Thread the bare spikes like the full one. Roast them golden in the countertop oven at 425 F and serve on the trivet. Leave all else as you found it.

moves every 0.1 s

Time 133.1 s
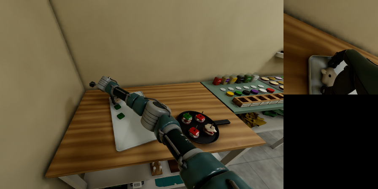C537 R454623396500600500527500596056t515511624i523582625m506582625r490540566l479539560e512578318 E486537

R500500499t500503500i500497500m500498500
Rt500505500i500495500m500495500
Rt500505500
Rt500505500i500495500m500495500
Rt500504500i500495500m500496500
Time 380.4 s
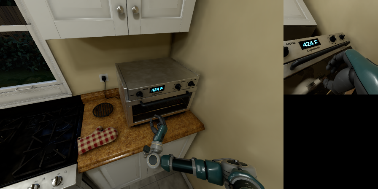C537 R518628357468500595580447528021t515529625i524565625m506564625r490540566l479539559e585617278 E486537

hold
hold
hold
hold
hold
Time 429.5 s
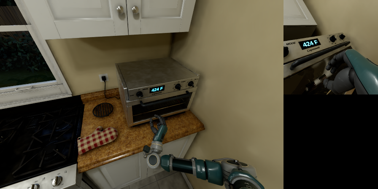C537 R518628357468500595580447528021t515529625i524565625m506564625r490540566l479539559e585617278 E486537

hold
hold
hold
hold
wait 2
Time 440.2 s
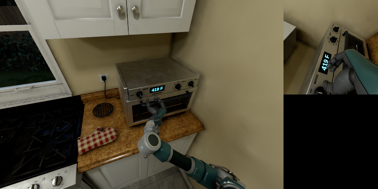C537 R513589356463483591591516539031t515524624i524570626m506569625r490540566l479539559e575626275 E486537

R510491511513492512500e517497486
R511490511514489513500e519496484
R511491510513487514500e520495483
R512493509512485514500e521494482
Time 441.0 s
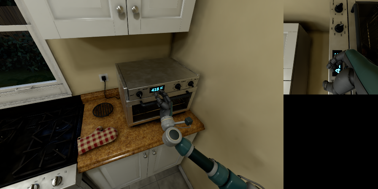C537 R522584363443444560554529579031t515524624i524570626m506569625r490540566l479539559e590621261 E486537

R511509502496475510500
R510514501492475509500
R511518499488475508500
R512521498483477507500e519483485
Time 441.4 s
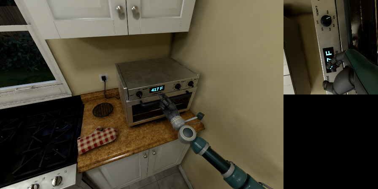C537 R525589363433441546524542588031t515524624i524570626m506569625r490540566l479539559e598616254 E486537

R513522496480479505500e521479488
R513524495478481504500e518480490
R514525494477484503500e514483489
R515525493475487501500e512485491
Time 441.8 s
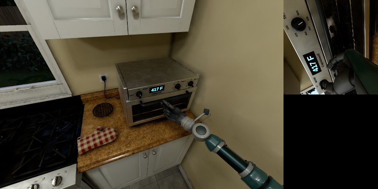C537 R532600361424452543496570571031t515524624i524570626m506569625r490540566l479539559e605608249 E486537

R516524492475490500500e510487492
R516522491477492500500e509488493
R515519491479494500500e507489495
R514516492481496500500e505491496
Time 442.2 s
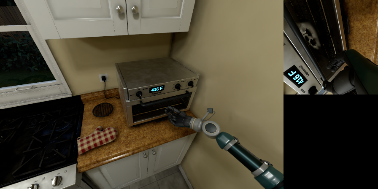C537 R538610358419467548489589544031t515524624i524570626m506569625r490540566l479539559e609602247 E486537

R512513493485498499500e504493497
R509509494489499499500e503495498
R505506496492499499500e502497499
R502502497e500499499
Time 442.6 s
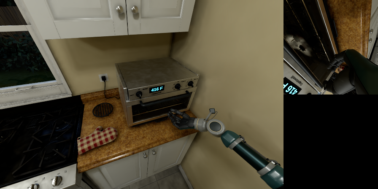C537 R542614357418475551490595530031t515524624i524570626m506569625r490540566l479539559e611599246 E486537

Re500501499
hold
R499499499
R499499499
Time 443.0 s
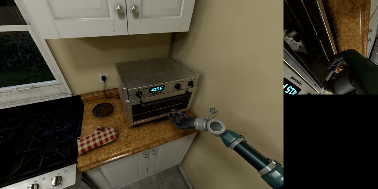C537 R542614357418475551490595530031t515524624i524570626m506569625r490540566l479539559e611598246 E486537

R497498503
R493495513
R490492524
R487490532
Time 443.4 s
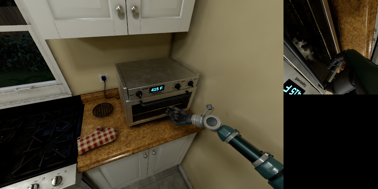C537 R540612364418475551490595530031t515524624i524570626m506569625r490540566l479539559e611598252 E486537

R486490533
R487490529
R490491523
R491492519
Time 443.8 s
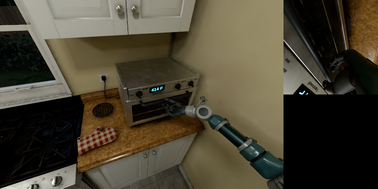C537 R536608375418475551490595530031t515524624i524570626m506569625r490540566l479539559e607599264 E486537

R493493514
R495496507
hold
hold
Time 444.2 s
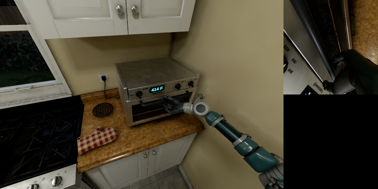C537 R534607378418475551490595530031t515524624i524570626m506569625r490540566l479539559e605600268 E486537

hold
Rt500504500i500494500m500496500
Rt500505500m500495500
Ri500493499m500495500
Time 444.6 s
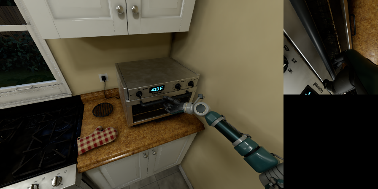C537 R534607379418475551490595530024t515527624i524566626m506566625r490540566l479539559e605600268 E486537

Rt500504500i500493499m500495500
Rt500504500i500494500m500495500
Rt500504500m500495500
Rt499504500i500495500m500495500
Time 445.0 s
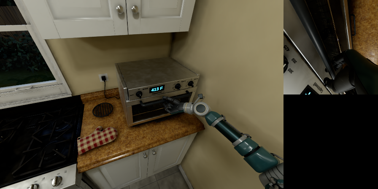C537 R534607379418475551490595530012t516532624i524558626m506560625r490540566l479539559e605600268 E486537

Rt499504500i500494500m500495500
Rt500505500i500494500m500495500
Rt500505500i500495500m500495500
Rt500505500m500499500
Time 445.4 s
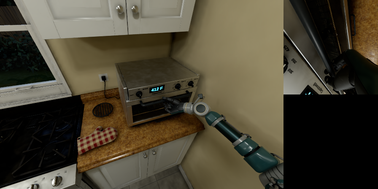C537 R534607379418475551490595530001t515538625i524552626m507555626r490540566l479539559e605600268 E486537

Rt500505500
Rt500505498i499496498m500496498
Rt502518493i497490496m499489495r500500498l500501499
Rt504529485i495484493m498483491r500500497l500500497
Rt505533482i495484492m498482490
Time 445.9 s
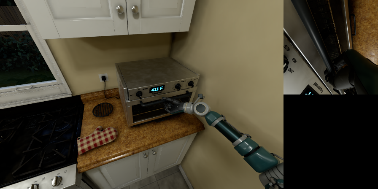C537 R534607379418475551490595530000t515541624i523549625m507553625r490540565l479539559e605600268 E486537

R500500498i494484492r500500497l501500497
Ri493486493r500500497
Rt505530484l501501498
Ri495485492r500500497l500500498
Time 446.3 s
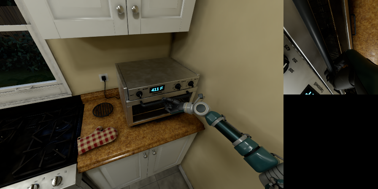C537 R534607379418475551490595530000t514543623i523548625m506550624r490540561l479539555e605600268 E486537

hold
Ri496483492r500501497l500500498
Ri496485493l500501498
Rr500501498
Rr499501498l500501499
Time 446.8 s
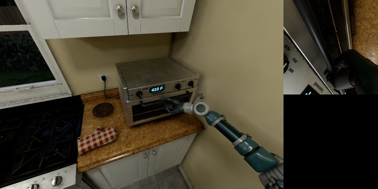C537 R534607379418475551490595530000t514543623i523548625m506550624r491541558l479540552e605600268 E486537

Ri495483492l500501499
R501502495
R504505486i495483491r500501499l500501500
R508508476
R510512469499500499500
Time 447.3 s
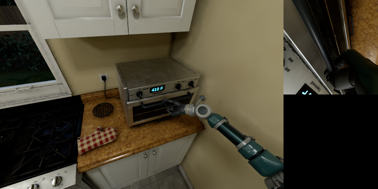C537 R536608374418475551489595530000t514543623i523548624m506550624r490542556l478541551e608599264 E486537

R512517465
R513522463t507529485i495485493
R514527461r500501500
R513531462
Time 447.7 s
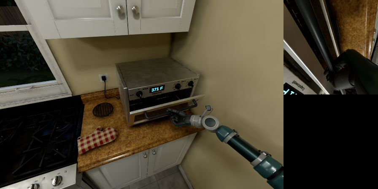C537 R541616361418476552490595529000t514544622i524548625m506549624r490543556l478541551e611598251 E486537

R512534465i494483491
R511537468
R510539471
R508542474i494484492
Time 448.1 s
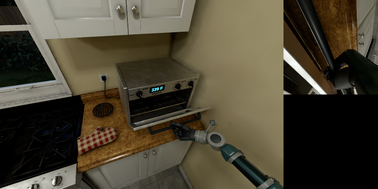C537 R545631348418476551490595529000t515545622i524548625m506549624r490543556l478542551e607607236 E486537

R507544478
R506547481t506526486
R504547484i493482491
R503548488
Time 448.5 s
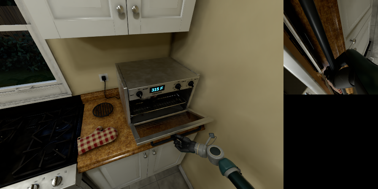C537 R547647342418475551490595529000t515546622i524548625m506549624r490543556l478542551e598617228 E486537

R501545491500500500500i493481490
R500539494
R499528495
R499515495
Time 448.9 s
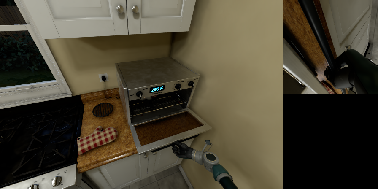C537 R547665341418474551489595530000t515546622i524548625m506548623r490543556l478542551e589625229 E486537

hold
hold
R500502494
Rt503516493i496488495m499492496
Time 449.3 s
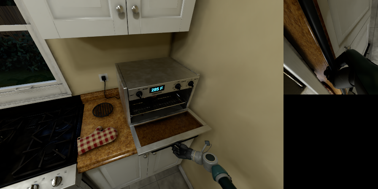C537 R547666341418475551489595530000t515546622i524549625m506548623r490543556l478542551e589625229 E486537

Rt500503499i499498499m500499499
Rt500499500i499500500m500501500
Rt500498500i499501500m502502500
Rt500498500i499501500m500502500
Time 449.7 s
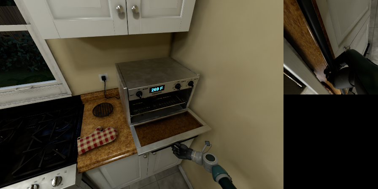C537 R547666341418475551489595530000t516545622i525552626m505550624r490543556l478542551e589625229 E486537

Rt499497500i499501499m500502500
Rt499491501i500508499m500509500r500498502l500499501
Rt499483502i500516499m501516500r500499503l501497503
Rt500479502i499517499m501519499r500498507l501498505
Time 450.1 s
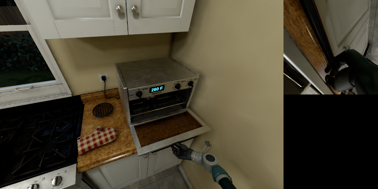C537 R547666341418475551490595529009t515536623i525560625m506559624r490542558l478540552e589625229 E486537

Rt500483501i499515500m501524499l500499503
Rm500512500r500499503l500500502
Rt500492500m500503501r500500502l500500502
Rt500493500m500496501r500500502
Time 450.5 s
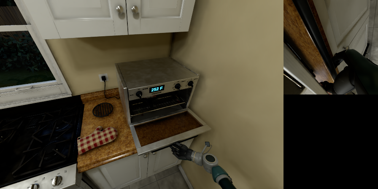C537 R547666340418475551490595529039t515522624i524574625m506578624r490541563l478539556e589625229 E486537

Rt500493500m500496501
Rr500500502l501500502
hold
hold
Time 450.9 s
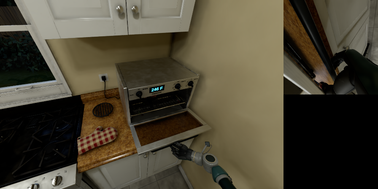C537 R547666340418475551490595529042t515518624i524575625m506574625r490541566l479539559e589625229 E486537

Rt500497501l500500501
R501501495r500499500
R505505483t500498501
R509508469t501500500
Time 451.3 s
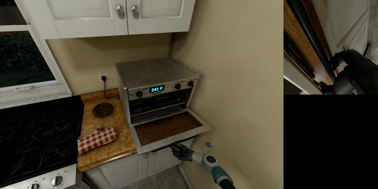C537 R548667338418475551490595529044t515515625i524575625m506574625r490540566l479539559e588625227 E486537

R513509457t500503500
R513499456501500499500
R508478463501501496500t500503500
R502458474502502494500e519466466
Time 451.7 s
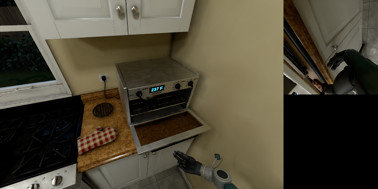C537 R553668324418476551491595530042t515518625i524575625m506574625r490540566l479539560e589620213 E486537

R498448482502502493500e523461472
R497447488502502493500e523460479
R494447494502503492500e524460486
R491454500502504490500e521466494
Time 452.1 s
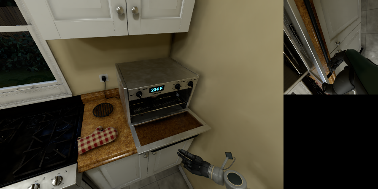C537 R552645316417485554504595532041t515519625i524575625m506574625r490540566l479539560e599603204 E486537

R489469509503505487500e521473507
R488482516504505485500e519482518
R486491521504504486500e503508516
R485495524504504487500e483535509
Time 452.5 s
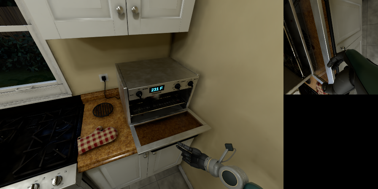C537 R547636322419498558523590536041t515519625i524575625m506574625r490540566l479539560e605596208 E486537

R485498525504505486500
R484499528504505484500
R483500530504506482500
R482500532504506482500
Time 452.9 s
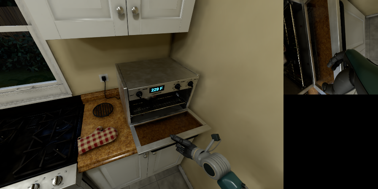C537 R542636333424511564544581538041t515519625i524575625m506574625r490540566l479539560e593617214 E486537

R482499531504506482500
R482499531504506482500e470532536
R482499530505506482500e470528537
R482499530505506482500e470524537
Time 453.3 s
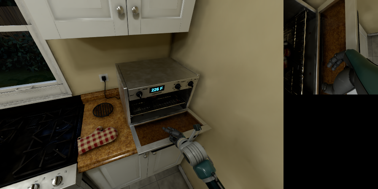C537 R536637344433523571564567538041t515519625i524575625m506574625r490540566l479539560e580631228 E486537

R482499530504506482500e468520536
R482499530504506482500e468516536
R482499530505505482500e468512534
R482499529505505482500e469510533
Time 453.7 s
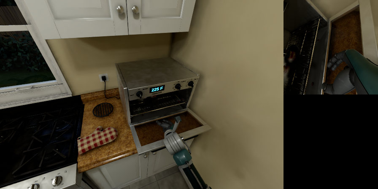C537 R529637359449535578583543535041t515519625i524575625m506574625r490540566l479539560e567638243 E486537

R481499529505506482500e470506533
R481499529504506482500
R482499529504506482500
R482499528505506483500
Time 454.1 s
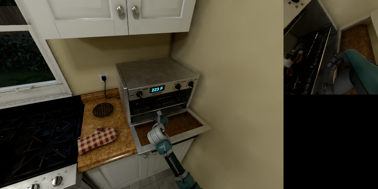C537 R523637372465541584594519529041t515519625i524575625m506574625r490540566l479539560e554640256 E486537

R484499524504505485500e482496529
R487499519503504488500e491494526
R493499512502502492500e496495518
R496499504
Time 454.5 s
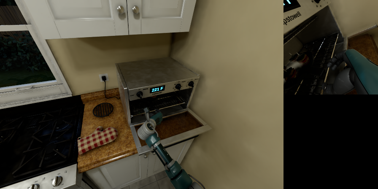C537 R519637380478543588597501524041t515519625i524575625m506574625r490540566l479539560e549639265 E486537

R498499499501500499500
R499499498
hold
hold
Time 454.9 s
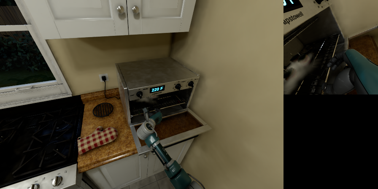C537 R518637381478542588597500524041t515519625i524575625m506574625r490540566l479539560e548639266 E486537

hold
R502504510500498500500
R503508521500496500500
R503508526
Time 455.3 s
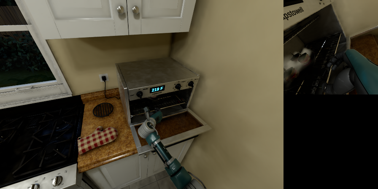C537 R519639385476542587596500527041t515519625i524575625m506574625r490540566l479539560e549638268 E486537

R501505523500498500500
R499503520
R498502517e497494516
R498500510
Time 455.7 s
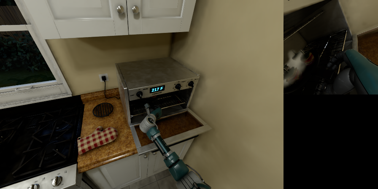C537 R519641394474542587596500528041t515519625i524575625m506574625r490540566l479539560e547635274 E486537

hold
hold
hold
Rt500506500i500496500m500495500
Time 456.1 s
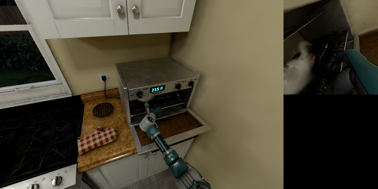C537 R519641395474542587596500528041t515519625i524575625m506574625r490540566l479539560e547635275 E486537

hold
Ri500496500m500495500
Rt500505500i500496500m500495500
Rt500505500i500496500m500495500
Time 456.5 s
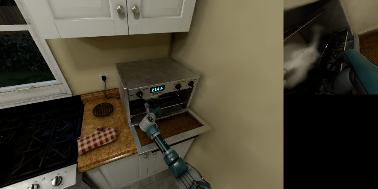C537 R519641395474542587596500528029t515525625i524570625m506568625r490540566l479539560e547635275 E486537

Rt500505500i500496500m500495500
R499499499t500505500i500495500m500500499
Rt500507498i500498499m500496498
Rt502520493i499492497m500490496r500501498l500501498
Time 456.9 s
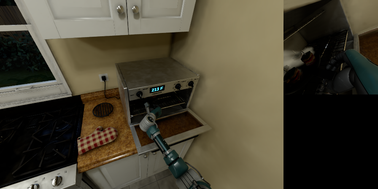C537 R519641395474542587596500528024t515529625i524567626m506567625r490540566l479539560e547635275 E486537

Rt503525490i498489496m499487495r500500497l501500497
Rr500500497l501500497
Ri498489497m499487495r500500497l501501497
Rt503526490i498487497m500485495r500500497l501500498
